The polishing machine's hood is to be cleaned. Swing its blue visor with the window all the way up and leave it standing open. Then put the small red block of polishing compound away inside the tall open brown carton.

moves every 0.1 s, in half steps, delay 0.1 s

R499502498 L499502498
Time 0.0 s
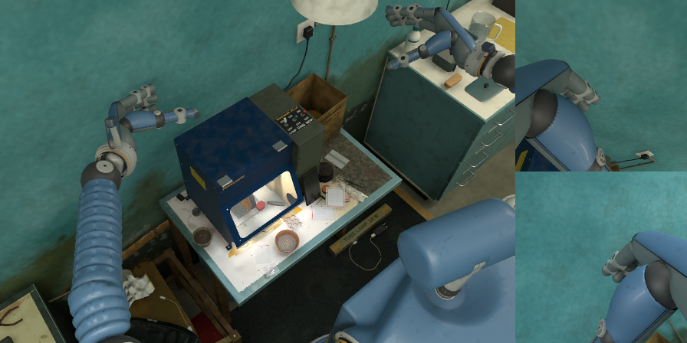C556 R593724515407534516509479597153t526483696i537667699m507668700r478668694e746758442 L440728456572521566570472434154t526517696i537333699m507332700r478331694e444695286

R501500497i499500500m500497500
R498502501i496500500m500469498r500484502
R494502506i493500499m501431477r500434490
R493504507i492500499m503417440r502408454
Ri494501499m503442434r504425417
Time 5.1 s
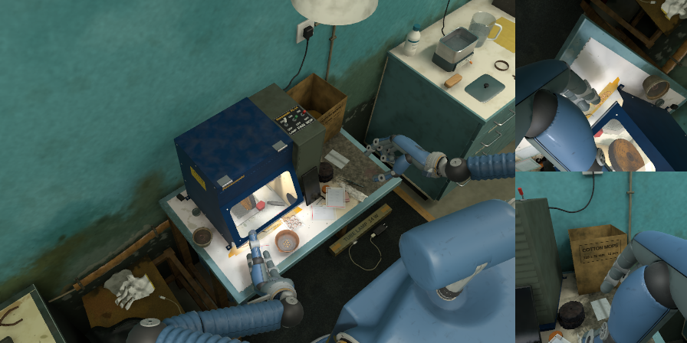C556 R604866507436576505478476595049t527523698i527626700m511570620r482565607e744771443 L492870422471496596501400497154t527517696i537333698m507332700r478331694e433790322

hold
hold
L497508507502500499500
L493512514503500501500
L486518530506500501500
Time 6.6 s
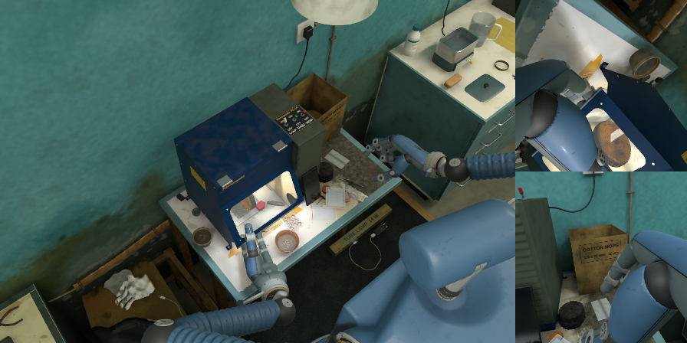C556 R604866507436576505478476595049t527523698i527626700m511570620r482565607e744771443 L487872436475467591509406468154t527517696i537325695m507332700r478329693e439802326

L534470442513522516500i500512505
L535462436511526517500i500515506r500504501
L534456435509528518500i501515505r500504501
L535450429512530518500i502517506r500505501
L535442429515530519500i503518506
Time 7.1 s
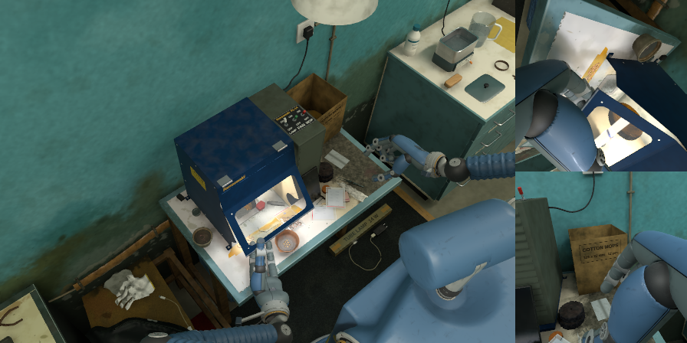C556 R604866507436576505478476595049t527523698i527626700m511570620r482565607e744771443 L497867422494458591511409459154t527517696i535327696m507332700r478332694e436801317

L534432428519530518500i503516505r500499500
L535430426521528517500i503513504
L534426425523524513500i503506502
L534426425525520510500i502501500
L530424425528518506500i502499500
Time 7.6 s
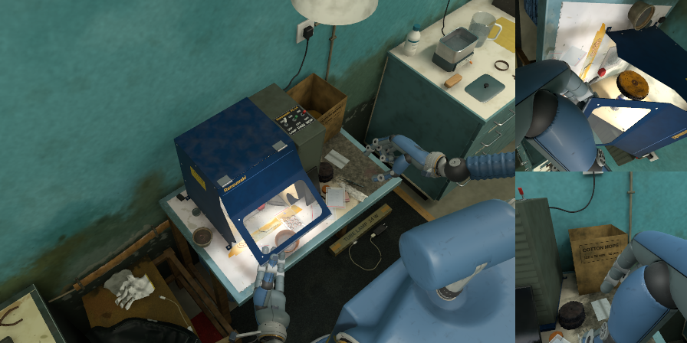C556 R604866507436576505478476595049t527523698i527626700m511570620r482565607e744771443 L507852405517448584508416446154t527518696i538341701m507332700r478331694e431792306

L529420428528518503500i501498500
L525416433527518501500i500497499
L523410437529518500500i499502500
L520404444532516501500i498505502
L516398451537516502500i497508503m500504501
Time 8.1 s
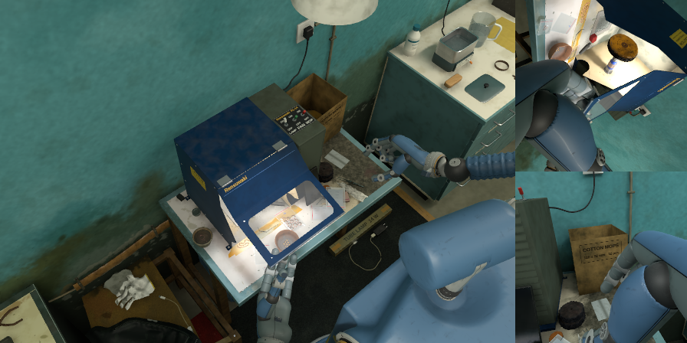C556 R604866507436576505478476595049t527523698i527626700m511570620r482565607e744771443 L513835391527435571502427432154t526518696i540330697m507329699r478331694e428786297

L509394463542516501500m500505501e493472483
L502390474542516499500i497513505m500505501
L496386486543516496500i497513504m500501500
L489384498543512493500i498513504m500499500
L483386511543508489500i499514505e498484526
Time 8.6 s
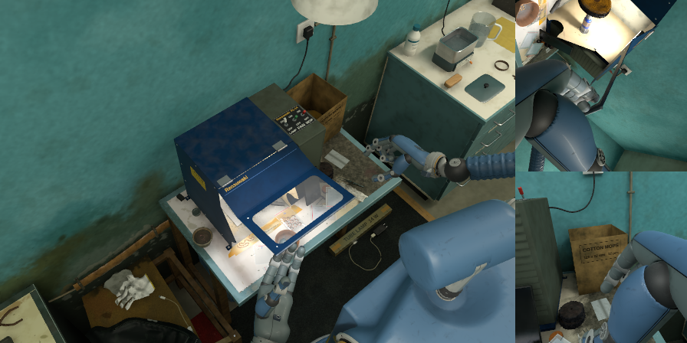C556 R604866507436576505478476595049t527523698i527626700m511570620r482565607e744771443 L516809382534419547493448415154t526518696i536329697m507333700r478331694e426777292

L477388523543504481500i500514505e500498536
L471392533541502478500i501514505e503506548
L470400541537498476500e505510562
L468414545532496476500i503509503e506512563
L466428546528496477500i504505502e506512561
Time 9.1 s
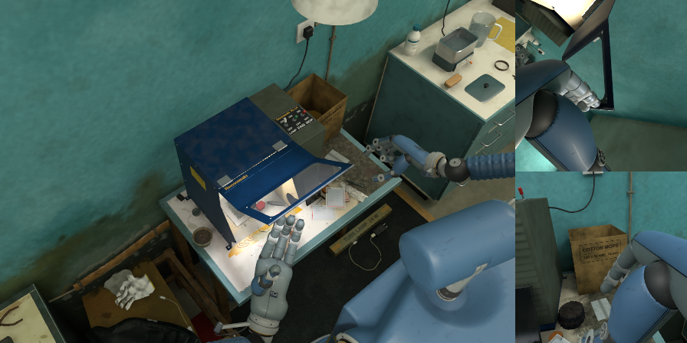C556 R604866507436576505478476595049t527523698i527626700m511570620r482565607e744771443 L510785386523405523485473405154t526518696i534340700m507333700r478331694e426774298

L468444543523496480500i504501501e508514552
L472456538519496485500i505499500
L476468533514494488500i505497500
L480474528511496491500i505497499
L480480525507496493500i505497499
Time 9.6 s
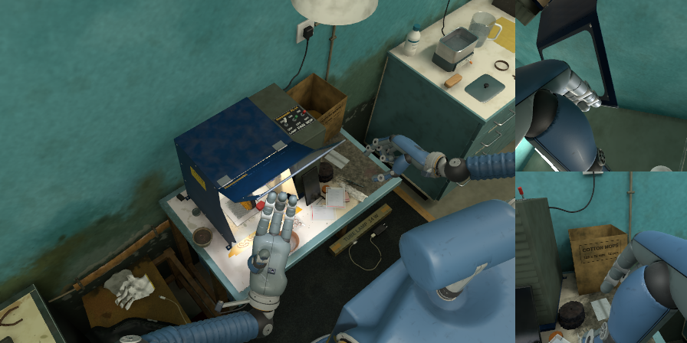C556 R604866507436576505478476595049t527523698i527626700m511570620r482565607e744771444 L504774393511401510484489402154t527518696i536339700m507333700r478331694e427775308

L480482520506496494500i505495499
L482486519506496494500i505492498
L485488517i504492498
L487494516i504492498
L488496510503496498500i504492497
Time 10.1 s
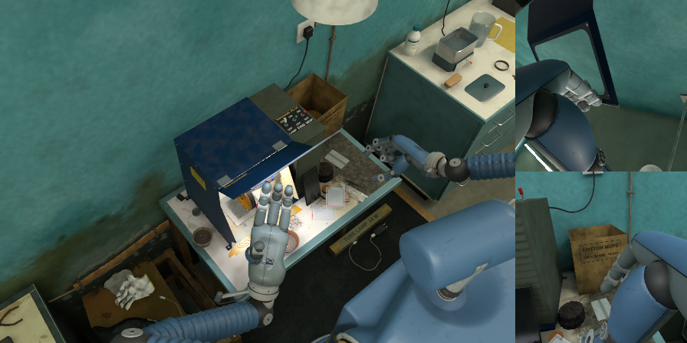C556 R604866507436576505478476595049t527523698i527626700m511570620r482565607e744771443 L502769397507400506483493402154t527518696i538337700m507333700r478331694e427774312

Li504491497
Li504490497
L493500507502494499500i505488496
Li505487496
Li505487496
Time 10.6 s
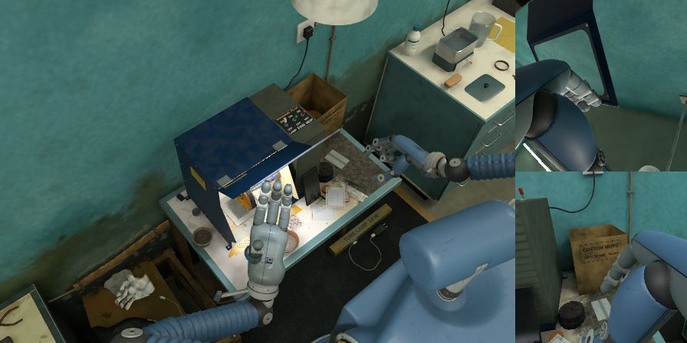C556 R604866507436576505478476595049t527523698i527626700m511570620r482565607e744771443 L501769397506400506483493402154t527518696i536338700m507333700r478331694e427774312

R496504501 L493502507i506486495
R492510498497502499500 L493506500i506485495
R485520495492504498500 L493510490i506487496
R471536485482508495500 L494522473i506486495
R457546478474512493500 L492532455501494502500
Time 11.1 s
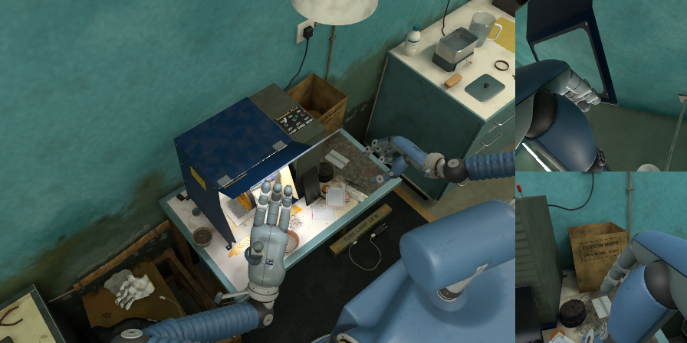C556 R603868506436577504480479596049t527523698i527626700m511570620r482565607e742771446 L501769396506400506483493402154t527518696i538331698m507333700r478331694e427774311

R444552465470514491500 L486540447498492504500e496518450
R439550459472516490500e375434630 L483540444493492507500i497506502
R434548447473516489500e363450623 L475540447489490509500i495510504
R426544439473518489500e351468612 L465542451484488513500
R417540428475518488500e338476607 L453542454479484516500
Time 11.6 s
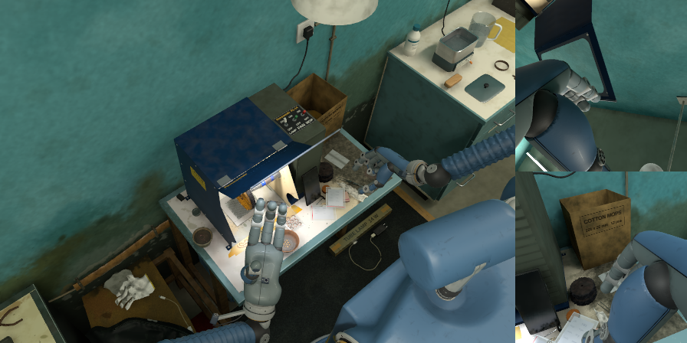C556 R591878498439579495491500600049t527523698i527626700m511570620r482565607e721759470 L498777385509401511489488401154t526517696i538330697m507333700r478331694e426777301

R410534421477518487500 L443546456474482519500i499502501
R407528413478518485500 L437546455474480522500
R402522409482520488500 L435546456472478523500
R398518407485520488500 L437546455472478523500
R401514412489520490500e313528537 L438544457472478523500e540468347
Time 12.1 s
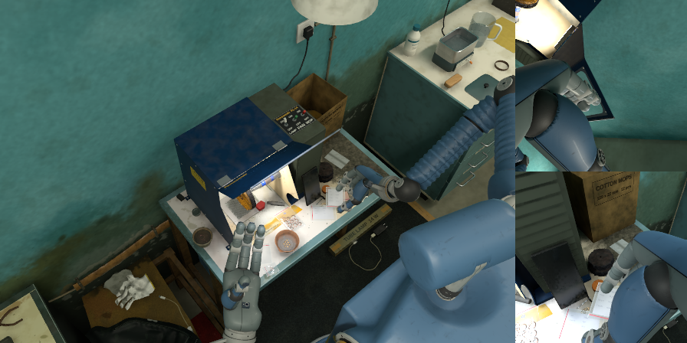C556 R572884480445583491508516598049t527523698i526626700m511570620r482565607e683756491 L487786377521408533506468406154t526518696i537335699m507333700r478331694e427767274

R403510418492518491500e327532521 L442540459474480522500e553478341
R412508428493516493500 L448534465476482518500
R421506442497514495500 L457530468479484516500
R432504451498514497500 L464526474483486514500
R434504457499514496500 L466526474483486514500e604540355
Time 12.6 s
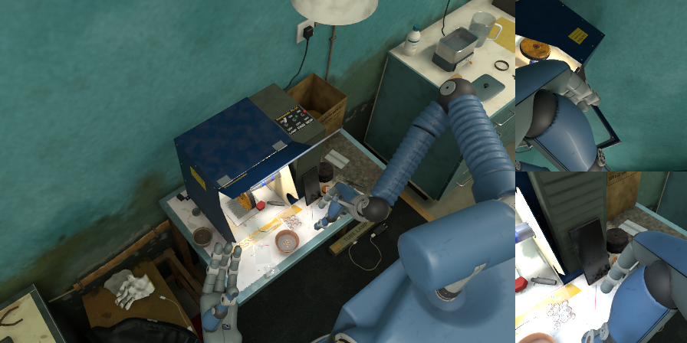C556 R554886464449586494522520595049t527523698i526626700m511570620r482565607e645763495 L476794370529419551523454414154t526518696i537335699m507333700r478331694e439762239

R424504457501516497500 L461528473480484513500e617542358
R408504458505520497500 L456532469475482516500e619524372
R397508463508526497500 L451536465474480519500e609508390
R384508476513530498500 L450536464473480520500e598494412
R383514500517534501500 L456532469478482517500e577494435
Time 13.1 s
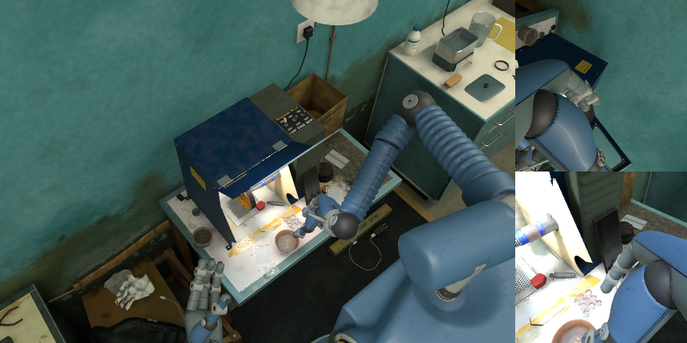C556 R534886455452588505540516590049t527523698i526626700m511570620r482565607e616771490 L467802363531433568540444427154t526518696i537335699m507333700r478331694e461768211

R386518527521536503500 L467522479483486511500
R401522550525534505500 L482514490490492507500
R420524567524530508500 L492506498
R444522568522522507500
R465518559516514506500e477526477
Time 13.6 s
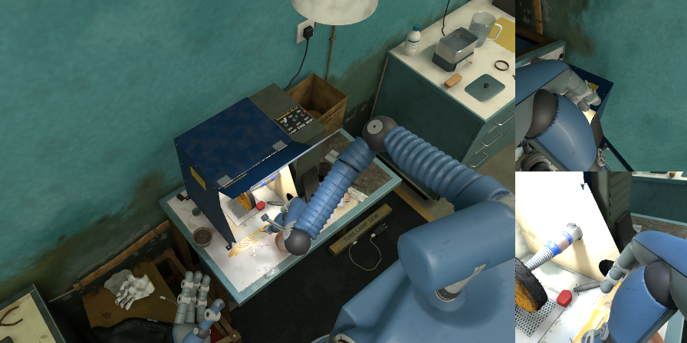C556 R512890464456584532562503578049t527523698i526626700m511570620r482565607e590782475 L461806360530443577549440437154t527518696i537335699m507333700r478331694e473767202

R482512538511508505500
R493506522505502504500
hold
hold
hold
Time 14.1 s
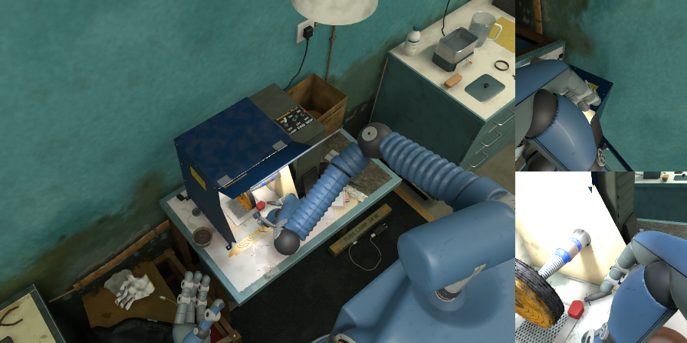C556 R508891470456581539566499575049t527523698i526626700m511570620r482565607e586786471 L461806360530443577549440436154t527518696i537335699m507333700r478331694e472767202

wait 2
L502502503
R503504505 L503502505
L506502506
R503504505
hold
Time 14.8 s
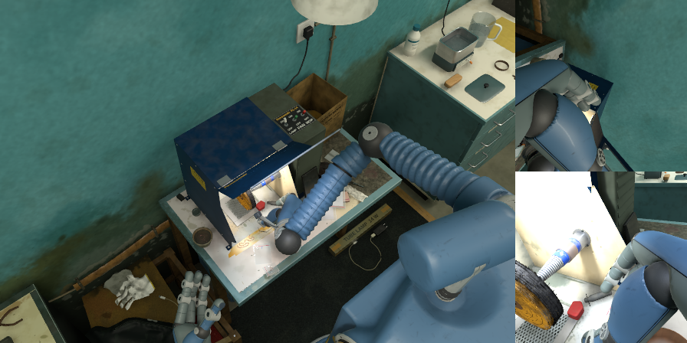C556 R509891471456581539566500575049t527523698i526626700m511570620r482565607e587786472 L461806360530443576549440436154t527518696i537335699m507333700r478331694e472767202

hold
hold
R495508511t500506500i500495500
R489514519501500502500
R478526536t500505500i500495500
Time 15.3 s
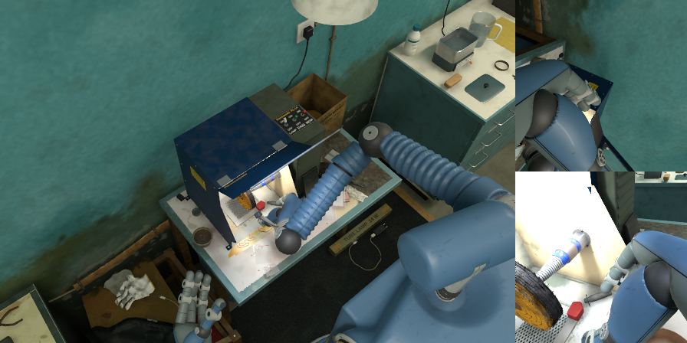C556 R509892471456581539566500575047t527524698i526625700m511570620r482565607e587786472 L461806360530443576549440436154t527518696i537335699m507333700r478331694e472767202

R469534547502502503500t500505500i500495500
R464538555502502503500i500495500
R466538551502500503500t500506500i500495500
R471536540t500507500i500495500
R479534530t499507500i500495500
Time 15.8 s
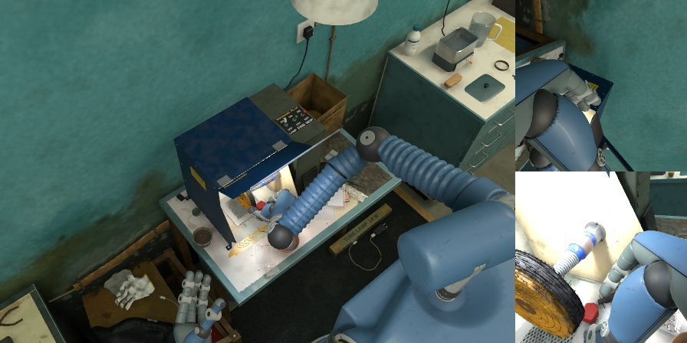C556 R502898480455580541567500575035t527532698i527617700m511570620r482565607e585789469 L461806360530443577549440436154t527518696i537335699m507333700r478331694e472767202

R486528519t499507500i500495500
R492522513t500506500i501495500
R496514508t500505500i500495500
Rt500505500i500495500
R498506504t500505500i500495500
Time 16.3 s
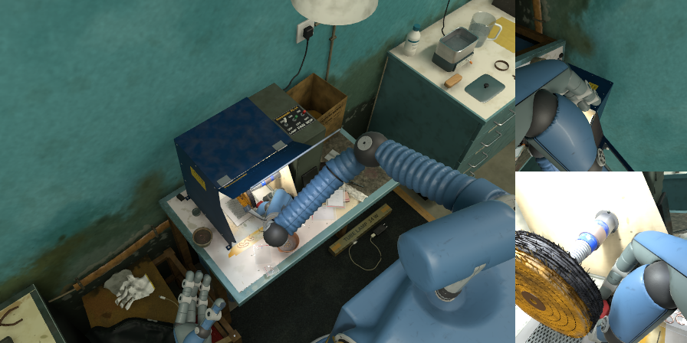C556 R499903485454579541566499575021t526543698i528610700m511570620r482565607e584792467 L461806360530443577549440436154t527518696i537335699m507333700r478331694e472767202

R499506503t500505500i501495500
R498506504t500501500i500499500
R499506503t501505498i501495498m500500498r500500498
Rt501509497i501490497m500499495r500500495
R499506503t501512497i502488497m500499495
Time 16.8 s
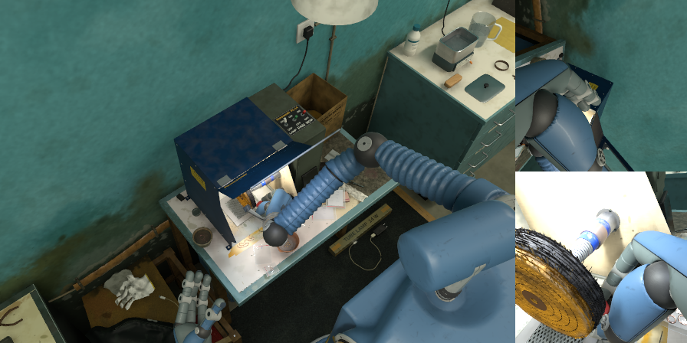C556 R498904485454579541566500575015t527547698i528606700m511570619r482565605e584792467 L461806360530443576549440436154t527518696i537335699m507333700r478331694e472767202

Rm500499495r500500495
Rm500500495r500500495
Rm500500495r500501495
R501504502m500500495r500501496
R503498501m500500495r500501496
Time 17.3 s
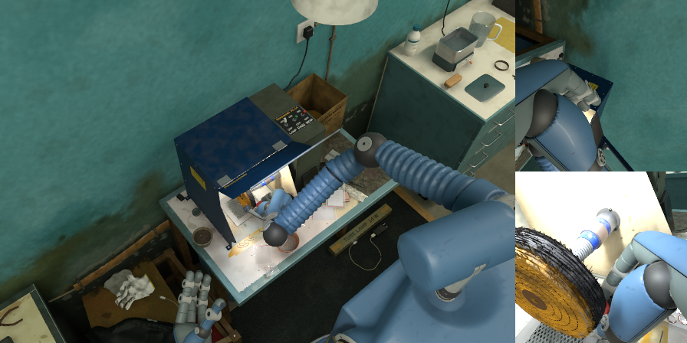C556 R498904485454579541566500575013t527548698i529605699m511569610r482565597e584792467 L461806360530443576549440436154t527518696i537335699m507333700r478331694e472767202

R505490497m500500495r500501496
R511476488m500500495r500501496
R521464477
R534456461m500502497r500502498e511480517
R545454444500502500500e514482517
